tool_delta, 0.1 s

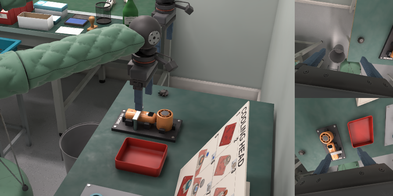R -3 645 972, 0 100 0, -31 0 -95, 80. L 67 638 1332, 0 100 0, -39 0 -92, 110. Camera 801, 1 55 83, 100 -1 0

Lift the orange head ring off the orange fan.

R523456514500501497500 L500500500500500500500
